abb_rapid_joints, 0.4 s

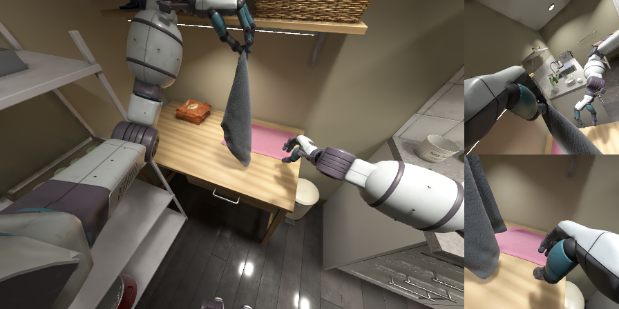R joints 69 58 -75 122 19 -50 94, 670 -127 981, 24 42 -87, 97 -11 22, 40, tips 21 28 153, 30 88 154, 6 88 154. L joints 77 23 -13 88 96 -94 -34, 723 101 1368, 7 -50 -86, -8 86 -51, 0, tips 22 -51 152, 28 -70 155, 6 -65 152. Torso joints 532. Base. Head 12 48. Camera 152 17 1506, 65 14 -74, 21 -98 0
T_ROB_R: MoveAbsJ [69.2,58.1,-75.2,121.7,19.1,-50.2,94.0], vmax, fine, tool0;
T_ROB_R: g_MoveTo 40.0;
T_ROB_R: Set_thumb [21.1,27.7,153.2];
T_ROB_R: Set_index [30.0,88.0,154.5];
T_ROB_R: Set_middle [5.8,88.1,154.4];
T_ROB_L: MoveAbsJ [76.8,22.7,-13.4,88.1,96.0,-93.6,-33.7], vmax, fine, tool0;
T_ROB_L: g_MoveTo 0.0;
T_ROB_L: Set_thumb [22.0,-51.2,151.7];
T_ROB_L: Set_index [28.4,-70.3,155.1];
T_ROB_L: Set_middle [6.1,-64.9,152.2];
Set_torso [531.7];
Set_base [0.0,0.0,0.0];
Set_head [12.0,48.0];

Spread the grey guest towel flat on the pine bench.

T_ROB_R: MoveAbsJ [68.9,58.9,-74.1,120.3,21.7,-48.3,95.4], vmax, fine, tool0;
T_ROB_R: g_MoveTo 40.2;
T_ROB_R: Set_thumb [21.3,27.4,153.2];
T_ROB_R: Set_index [29.9,88.1,154.5];
T_ROB_R: Set_middle [5.8,87.9,154.3];
T_ROB_L: MoveAbsJ [78.7,21.4,-14.3,84.5,98.6,-96.8,-36.5], vmax, fine, tool0;
T_ROB_L: g_MoveTo 0.3;
T_ROB_L: Set_thumb [24.4,-73.9,141.8];
T_ROB_L: Set_index [28.7,-50.3,146.9];
T_ROB_L: Set_middle [6.6,-60.7,150.2];
Set_base [0.1,0.0,0.0];
